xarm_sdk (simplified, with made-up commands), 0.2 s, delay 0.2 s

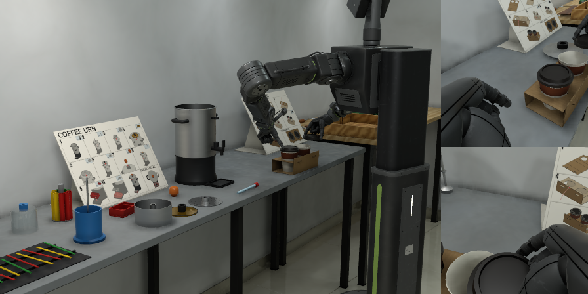R 455 -115 131, -9 54 -84, 99 15 0, 54, tips 13 -6 104, 12 84 105, 5 38 53, -8 36 47, -18 35 43. L 332 205 154, -13 -53 -84, -97 24 0, 61, tips 13 11 103, 13 -90 104, 5 -36 62, -9 -34 56, -18 -32 50. Base. Camera -1493 1820 641, 79 -58 -20, -59 -81 0
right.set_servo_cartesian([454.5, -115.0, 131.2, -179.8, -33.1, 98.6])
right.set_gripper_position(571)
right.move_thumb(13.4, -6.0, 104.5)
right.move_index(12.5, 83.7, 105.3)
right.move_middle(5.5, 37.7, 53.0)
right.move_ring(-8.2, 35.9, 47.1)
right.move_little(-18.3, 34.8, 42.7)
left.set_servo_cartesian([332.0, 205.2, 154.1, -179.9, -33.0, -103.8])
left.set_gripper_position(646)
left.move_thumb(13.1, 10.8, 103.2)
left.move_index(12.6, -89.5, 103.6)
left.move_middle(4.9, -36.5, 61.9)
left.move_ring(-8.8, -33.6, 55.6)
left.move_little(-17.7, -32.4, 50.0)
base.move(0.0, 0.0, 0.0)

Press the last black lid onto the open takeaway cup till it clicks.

right.set_servo_cartesian([464.5, -62.3, 112.1, -179.8, -33.0, 98.6])
right.set_gripper_position(407)
right.move_thumb(13.7, 6.1, 106.5)
right.move_index(12.7, 71.5, 107.4)
right.move_ring(-8.2, 36.1, 46.9)
right.move_little(-17.9, 34.4, 43.0)
left.set_servo_cartesian([332.6, 206.0, 153.8, -179.9, -33.0, -103.8])
left.set_gripper_position(642)
left.move_thumb(13.2, 10.9, 103.5)
left.move_index(12.9, -89.5, 103.8)
left.move_middle(4.9, -36.5, 62.0)
left.move_ring(-8.5, -33.4, 55.6)
left.move_little(-17.3, -32.4, 50.0)
base.move(0.0, 0.1, 0.0)
